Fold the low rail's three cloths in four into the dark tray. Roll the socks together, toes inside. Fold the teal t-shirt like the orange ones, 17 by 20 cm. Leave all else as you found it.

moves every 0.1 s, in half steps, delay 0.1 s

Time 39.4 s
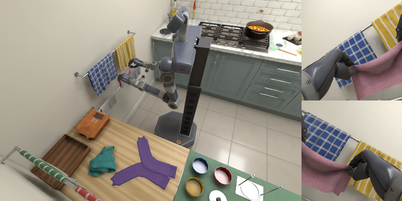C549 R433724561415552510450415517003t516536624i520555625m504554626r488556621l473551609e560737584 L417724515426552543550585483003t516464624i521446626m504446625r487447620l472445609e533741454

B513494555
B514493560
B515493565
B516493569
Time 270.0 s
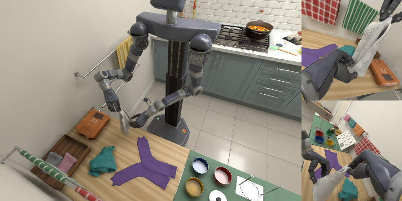C549 R435691402517594470546466418000t515538625i520551626m504553626r487547622l472548609e437696494 L449734408420554526531500595025t515473624i521433625m504434625r487434622l473431609e569706455

L499500506501500502500t500496500i500504500m500505500r500505500l500505500
L501500504m500505500r500505500l500505500
L501500504t500497500i500504500m500505500r500505500l500505500
L499500506t500497500i500504500m500505500r500505500l500505500
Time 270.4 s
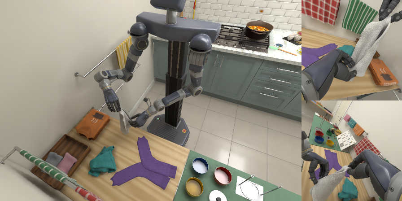C549 R435691402517594470546466418000t515538625i520551626m504553626r487547622l472548609e437696494 L449734409419553526531500595015t515468624i521437625m504440625r487440622l473438609e569706455

L499500506t500496500i500504500m500505500r500505500l500505500
L499500504i500504500m500505500r500505500l500505500
L499500504t499496500i500504500m500505500r500505500l500505500
L499500506t499496500i500504500m500506500r500505500l500505500
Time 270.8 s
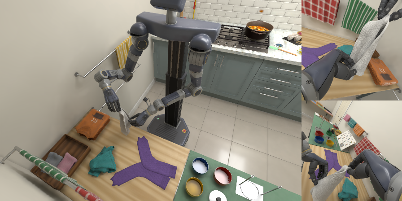C549 R435691402517594470546466418000t515538625i520551626m504553626r487547622l472548609e437696494 L448734410419553526531500595005t516464624i521442625m504446626r487446622l473444609e569706455

Lt500496500i500505500m500506500r500506500l500505500
Lt500495500i500505500l500505500
L501498502t500494500i500505500m500504499l500503500
Lt500492499i500506499
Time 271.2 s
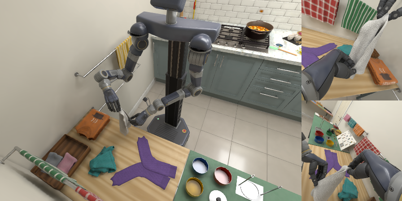C549 R435691402517594470546466418000t515538625i520551626m504553626r487547622l472548609e437696494 L447734410419553526531500595000t515463625i522446626m504450627r487452622l472450609e568706455

Lt500497499i499507498
Lt501487496m501506497
Lt502479492i498511496m501508496
Lt502472489i498514494m501509495
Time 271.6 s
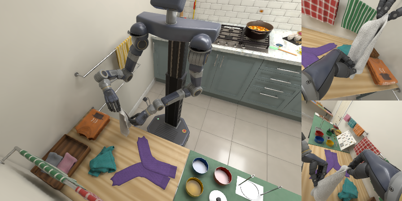C549 R435691402517594470546466418000t515538625i520551626m504553626r487547622l472548609e437696494 L447734411419553526531500595000t515463626i521447626m504451627r487453622l473451609e568706455

hold
hold
hold
hold
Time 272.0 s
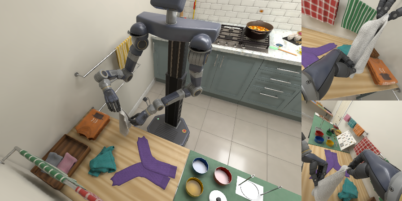C549 R435691402517594470546466418000t515538625i520551626m504553626r487547622l472548609e437696494 L447734411419553526531500595000t514461625i520447626m503451626r487453622l473451609e568706455

hold
hold
hold
hold
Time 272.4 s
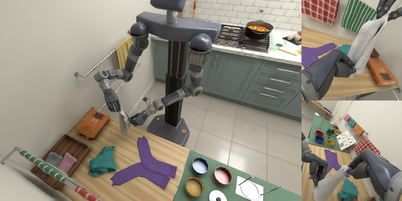C549 R435691402517594470546466418000t515538625i520551626m504553626r487547622l472548609e437696494 L447734411419553526531500595000t514461625i520447626m503451626r487453622l473451609e568706455

hold
hold
hold
hold
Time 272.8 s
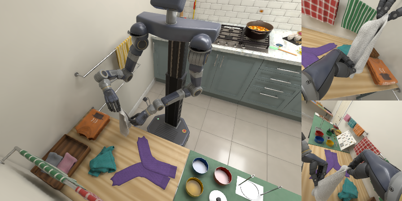C549 R435691402517594470546466418000t515538625i520551626m504553626r487547622l472548609e437696494 L447734411419553526531500595000t514461625i520447626m503451626r487453622l473451609e568706455

hold
hold
hold
hold
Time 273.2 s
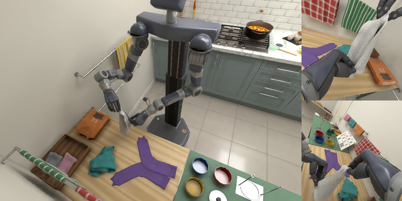C549 R435691402517594470546466418000t515538625i520551626m504553626r487547622l472548609e437696494 L447734411419553526531500595000t514461625i520447626m503451626r487453622l473451609e568706455

hold
hold
hold
hold
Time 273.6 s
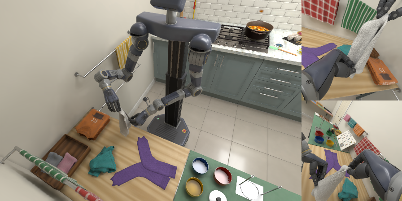C549 R435691402517594470546466418000t515538625i520551626m504553626r487547622l472548609e437696494 L447734411419553526531500595000t514461625i520447626m503451626r487453622l473451609e568706455

R500500502500502500500 L502498499
R488506507499510498500 L509488490493500496500
R476512513497518495500 L515478483486502490500
R472514513497522495500 L516474479485502488500
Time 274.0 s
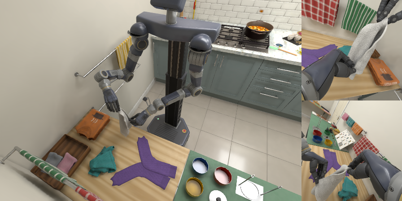C549 R433692403517594469541465416000t515538625i520551626m504553626r487547622l472548609e438697495 L448733409420556524531503595000t514461625i520447626m503451626r487453622l473451609e568706455

R472514513497522495500 L516472479485500488500
R470514513497522495500 L516472477485500488500
R470514513497522495500 L516474477484502490500
R470514513497524495500 L516474477484502490500
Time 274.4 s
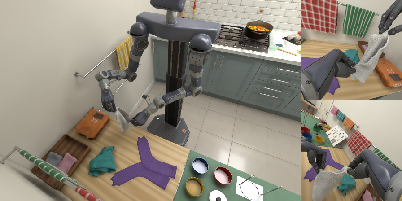C549 R426696405515592464524461411000t515538625i520551626m504553626r487547622l472548609e444700499 L452727404427565518533511594000t514461625i520447626m503451626r487453622l473451609e568706455

R472514512495524495500 L516474479485502488500
R472514513497522495500 L516474479485500488500
R472514513498522493500 L513474481484500490500
R472512512495520495500 L497476487482500489500
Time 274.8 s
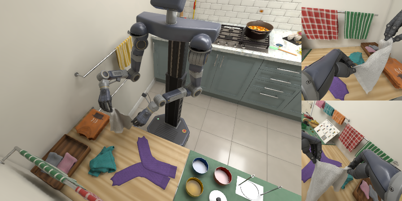C549 R419699408512591459507458409000t515538625i520551626m504553626r487547622l472548609e450703502 L455722398433574510535519592000t514461625i520447626m503451627r487453622l473451609e567706453

R473512508495518497500 L483480494482498489500
R474512506497518497500 L477480494480496489500
R475514508497518495500 L477480494480496489500
R477512509495518495500 L476480496480496489500
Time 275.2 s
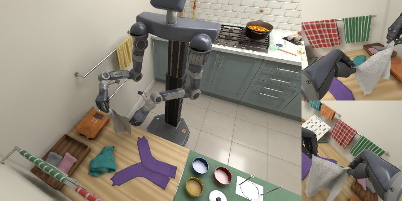C549 R412702409509589455492455411000t515538625i520551626m504553626r487547622l472548609e455704503 L452718395440580498535529589000t514461625i520447626m503451627r487453622l473451609e564706447

R477512509495518497500 L478478497480496489500
R475512508495520497500 L478478497480498489500e472494456
R475512508495520497500 L476480496480498489500
R476510506495518497500 L477480494480496489500
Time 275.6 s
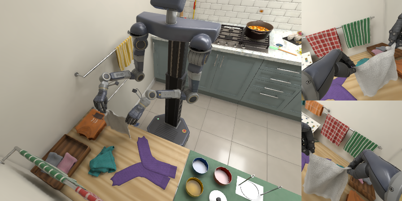C549 R406705410505587450477452415000t515538625i520551626m504553626r487547622l472548609e460705504 L446714394447583484536539584000t514461625i520447626m503451627r487453622l473451609e559705438

R476512506495518497500 L476480496482496489500
R475512508495518497500 L477480494482498489500
R480510507495516495500 L478482497482498491500
R488506505497510497500 L490488499489498495500
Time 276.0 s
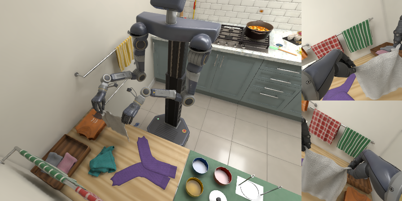C549 R400708411501584446464450421000t515538625i520551626m504553626r487547622l472548609e463706504 L441710392455584471538548579000t514460625i520447626m503451627r487453622l473451609e551703430

hold
L504498501498500500500
hold
hold
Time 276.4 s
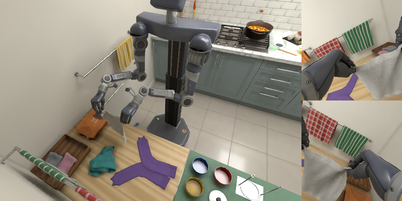C549 R399709412500584445462450423000t515538625i520551626m504553626r487547622l472548609e464706505 L440709391457584467538550578000t514460625i520447626m503451627r487453622l473451609e548702429

hold
hold
R504496501 L502498500
hold
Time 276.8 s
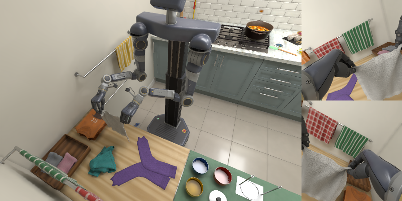C549 R399709412500584445462450423000t515538625i520551626m504553626r487547622l472548609e464706505 L440709391457584467538550578000t514460625i520447626m503451627r487453622l473451609e548702429

hold
hold
hold
hold
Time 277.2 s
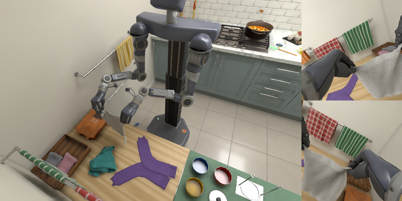C549 R399708412500584445462450422000t515538625i520551626m504553626r487547622l472548609e464706505 L440709391457584467538550578000t514460625i520447626m503451627r487453622l473451609e548702429

hold
hold
hold
hold
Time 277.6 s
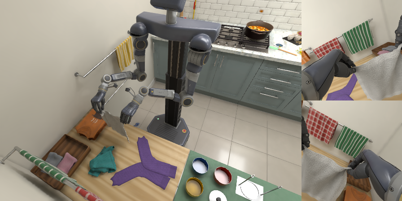C549 R399708412500584445462450422000t515538625i520551626m504553626r487547622l472548609e464706505 L440709391457584467538550578000t514460625i520447626m503451627r487453622l473451609e548702429

hold
hold
hold
hold
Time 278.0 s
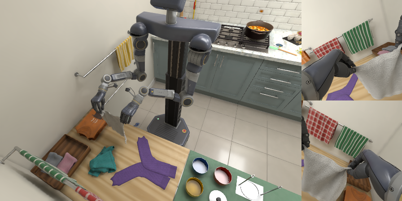C549 R399708412500584445462450422000t515538625i520551626m504553626r487547622l472548609e464706505 L440709391457584467538550578000t514460625i520447626m503451627r487453622l473451609e548702429

hold
hold
hold
hold
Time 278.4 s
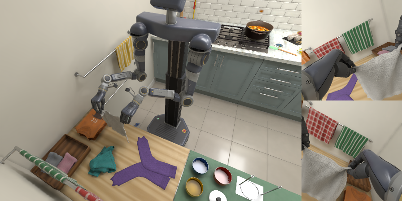C549 R399708412500584445462450422000t515538625i520551626m504553626r487547622l472548609e464706505 L440709391457584467538550578000t514460625i520447626m503451627r487453622l473451609e548702429

hold
hold
hold
hold
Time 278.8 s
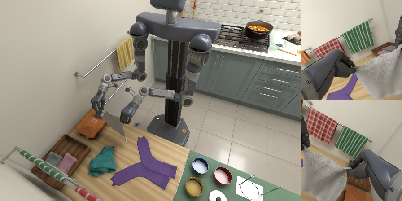C549 R399708412500584445462450422000t515538625i520551626m504553626r487547622l472548609e464706505 L440709391457584467538550578000t514460625i520447626m503451627r487453622l473451609e548702429

hold
hold
hold
hold
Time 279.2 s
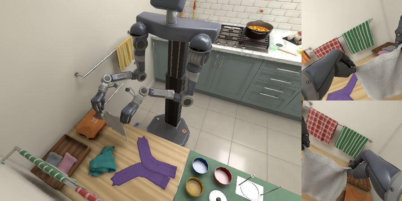C549 R399708412500584445462450423000t515538625i520551626m504553626r487547622l472548609e464706505 L440709391457584467538550578000t514460625i520447626m503451627r487453622l473451609e548702429

hold
hold
hold
hold
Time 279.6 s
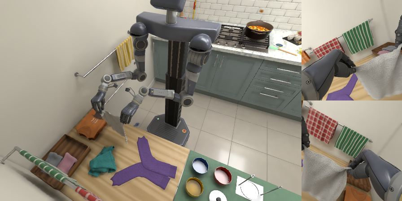C549 R399708412500584445462450422000t515538625i520551626m504553626r487547622l472548609e464706505 L440709391457584467538550578000t514460625i520447626m503451627r487453622l473451609e548702429

hold
hold
hold
hold
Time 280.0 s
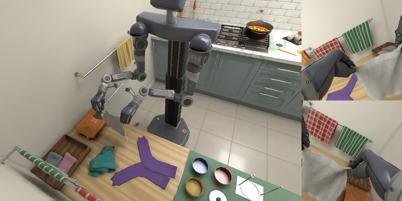C549 R399708412500584445462450422000t515538625i520551626m504553626r487547622l472548609e464706505 L440709391457584467538550578000t514460625i520447626m503451627r487453622l473451609e548702429

hold
hold
hold
hold
